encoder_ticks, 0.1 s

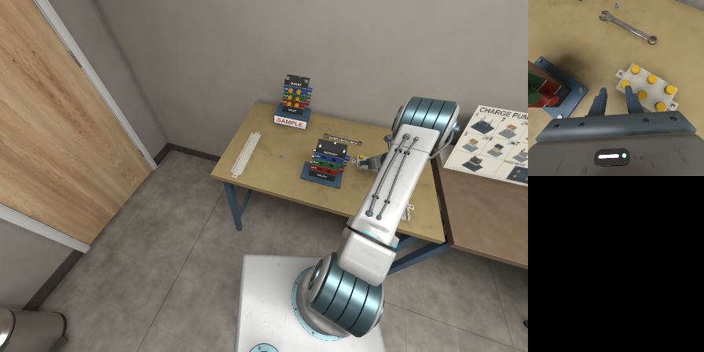R joints 29 58 -15 90 85 44 53, 630 -299 84, 59 23 -77, 36 -93 0, 33. Torso joints 606. Base. Camera -3 152 808, 59 2 -80, 3 -100 0
2373,2711,1881,3072,3017,2548,2648,33,606,0,0,2048

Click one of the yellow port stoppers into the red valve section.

2384,2704,1917,3134,3222,2479,2554,33,605,0,0,2048
